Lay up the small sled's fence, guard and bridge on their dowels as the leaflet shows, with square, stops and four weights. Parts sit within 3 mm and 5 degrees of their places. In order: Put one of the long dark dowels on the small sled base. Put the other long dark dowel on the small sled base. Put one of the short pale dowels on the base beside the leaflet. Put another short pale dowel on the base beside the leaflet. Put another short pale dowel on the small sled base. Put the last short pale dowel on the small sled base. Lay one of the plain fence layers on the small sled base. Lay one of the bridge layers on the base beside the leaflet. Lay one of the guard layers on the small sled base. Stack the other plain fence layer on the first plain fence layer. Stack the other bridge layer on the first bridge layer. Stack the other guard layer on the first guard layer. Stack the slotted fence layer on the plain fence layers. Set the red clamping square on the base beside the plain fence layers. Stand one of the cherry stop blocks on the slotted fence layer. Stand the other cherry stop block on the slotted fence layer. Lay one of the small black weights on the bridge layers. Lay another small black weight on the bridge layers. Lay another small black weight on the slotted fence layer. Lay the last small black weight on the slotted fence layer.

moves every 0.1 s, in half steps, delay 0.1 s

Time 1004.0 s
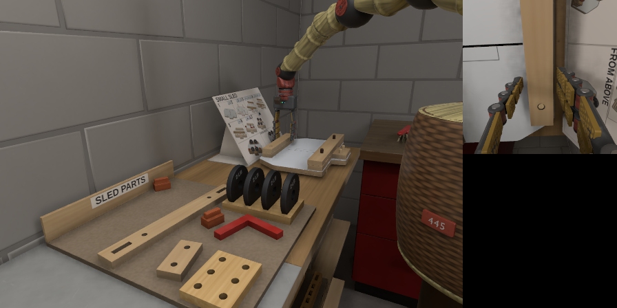C517 R557573572500600499413500549054e593456484

R478428439500486500540
R467448414500480500540
R460472398500474500540
R456492392498472500540
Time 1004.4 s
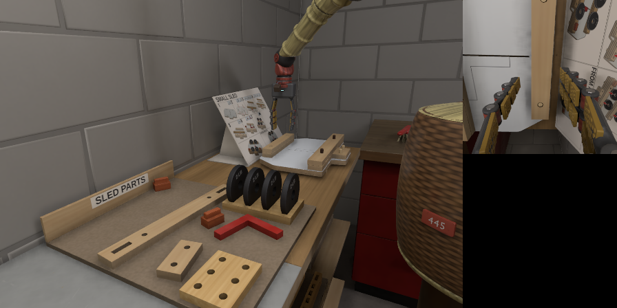C517 R552561559500600500408500539072e590437475

R456492394498472500540
R458492394498474498535
R458492392498474500500
R458490392498474500500
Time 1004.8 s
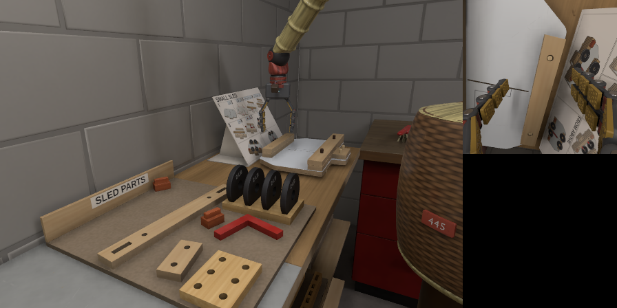C517 R543561537500600500402500520107e584425464

R460490392498472500500
R458490394498472500500
R458490394498474500500
R458490394498474500500
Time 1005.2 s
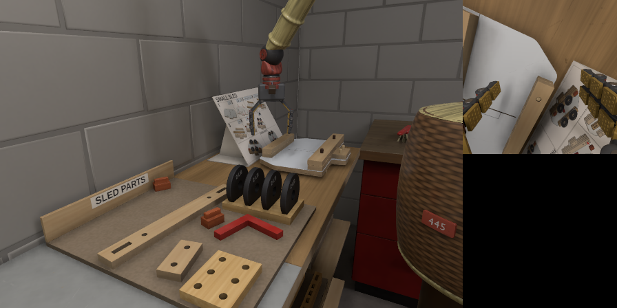C517 R532559513500600500400500498120e579417453

R458492394498474500500
R458492392498474500500
R458490392500472502500
R458490394500472502500
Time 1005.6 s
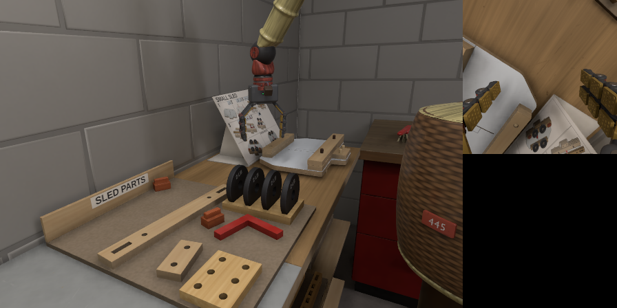C517 R524558494501600500402501481120e574411441

R460490394498474500500
R458492394498474500500
R458490394498474500500
R458492392498472500500
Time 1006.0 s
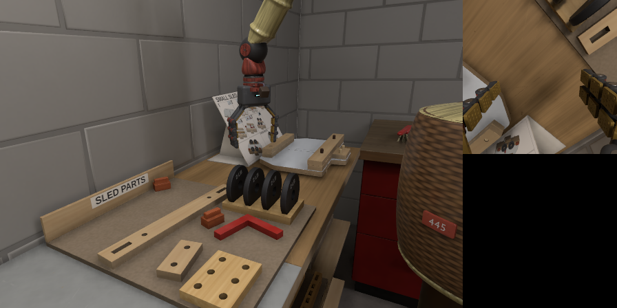C517 R514557469501600501408501460120e569407429

R458490394498472502500
R460492392498474502500
R458490394498474500500
R456490394498474500500
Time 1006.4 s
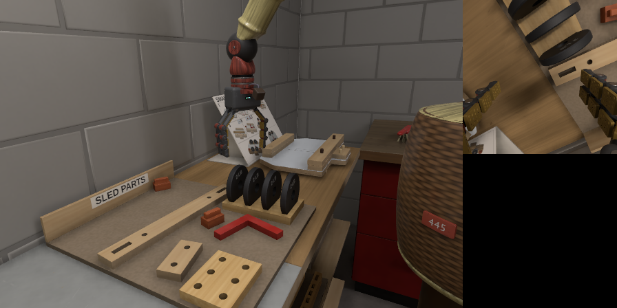C517 R505556447500600501418501443120e564405418

R458492394498472500500
R458492392498472502500
R458490392498474502500
R458490392498474502500
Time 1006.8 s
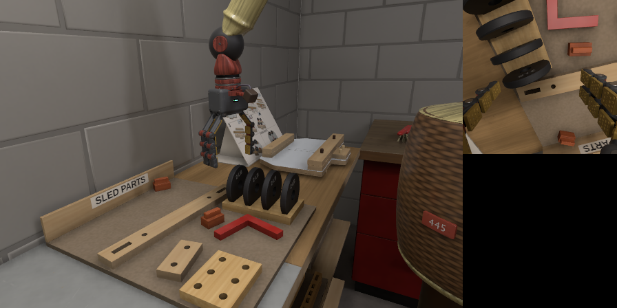C517 R497555428500600501429501429120e560405406

R458490394498474500500
R458492394498472500500
R458492394498472500500
R458492392498474502500
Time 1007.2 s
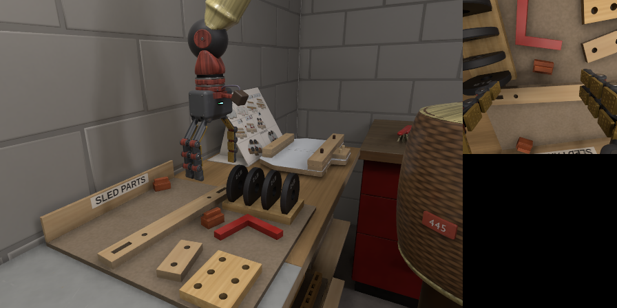C517 R487554404501600501446501416120e555406394

R458496394498474502500
R460512396498474502500
R462532404498476500500
R469560422498480500500
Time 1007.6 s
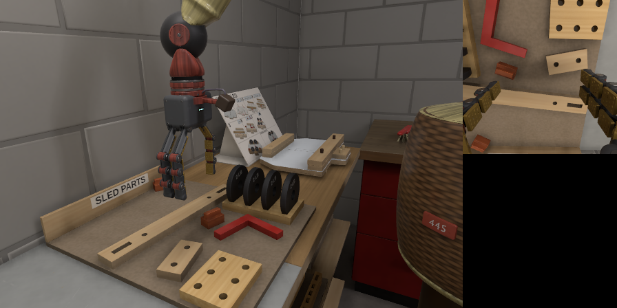C517 R479555385500600501461501408120e550411383

R477580443498486502500
R490584469498492502500
R497568488
R502538500
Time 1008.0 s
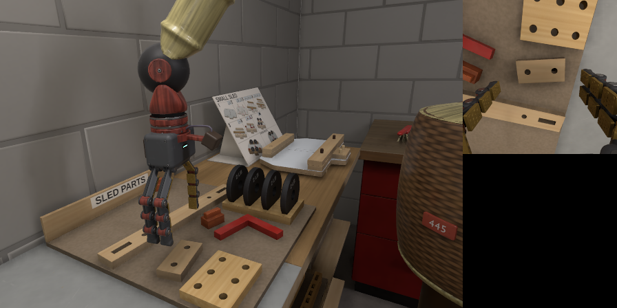C517 R474571374501600500469501405120e542423378

hold
hold
hold
hold
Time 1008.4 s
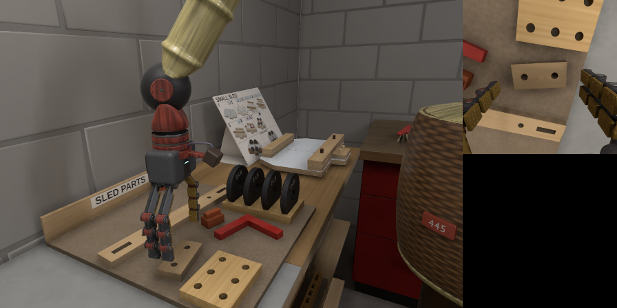C517 R474574374500600500469500405120e541424379

hold
R502498500
R502498502
hold
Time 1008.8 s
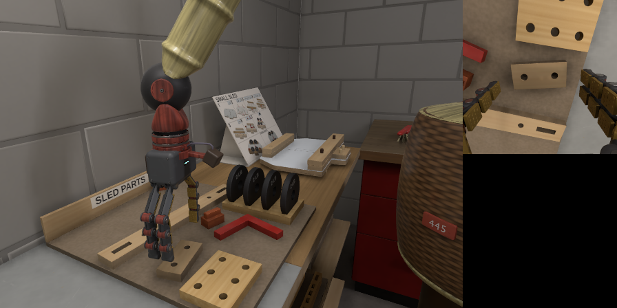C517 R474575374500600500469500405120e541424379

hold
hold
R506512498
R508528496502498500500
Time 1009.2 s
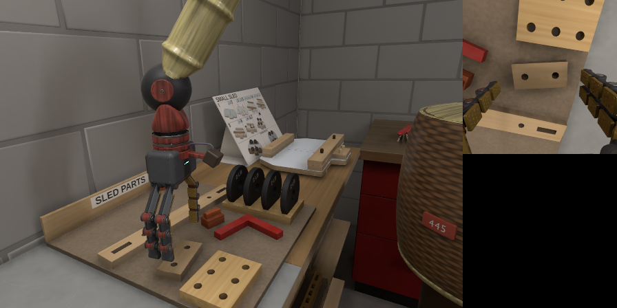C517 R474576375500600500469500405120e541425379

R510538495
R504534498500500500500
R504530500
R504526500
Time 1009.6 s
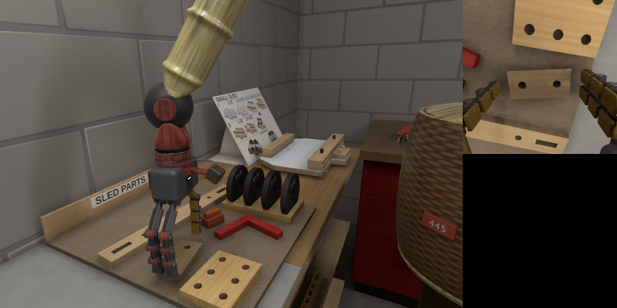C517 R475584374501600500470500405120e538430378

R504514500
hold
hold
hold
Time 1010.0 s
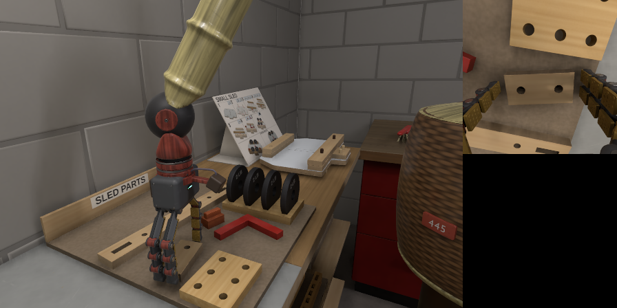C517 R475586374500600500470500405120e538432378

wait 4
R504494500
hold
hold
hold
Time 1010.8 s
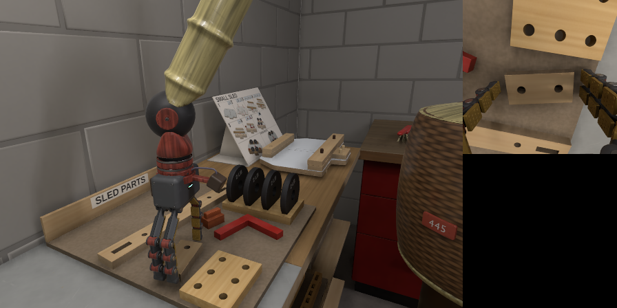C517 R475586374500600500470500405120e538432378

R502498500500500500460
R502498500500500500460
R502496500500500500460
hold
R502496500500500500460
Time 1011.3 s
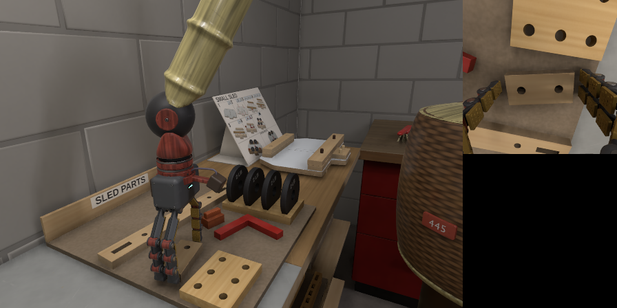C517 R475586374500600500470500405110e538432378

R504496500500500500460
R502496500500500500460
R502496498500500500490
R502498498500500500490
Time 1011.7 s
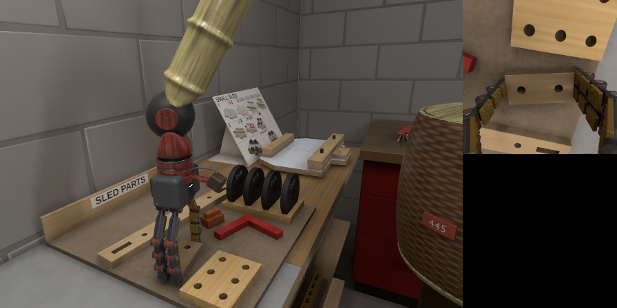C517 R475586374501600500469500405099e538432378

R502498500500500500490
hold
hold
hold
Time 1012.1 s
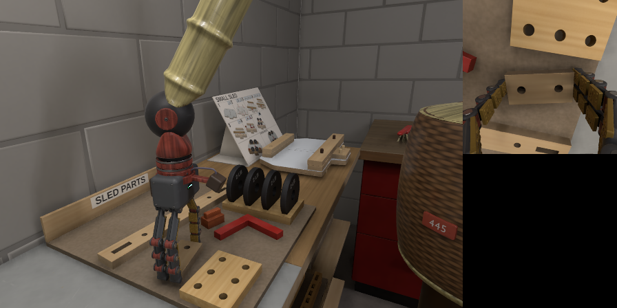C517 R475586374501600500470500405099e538432378

hold
R502472500
R504444500
R506412504
R515396511
R523390525
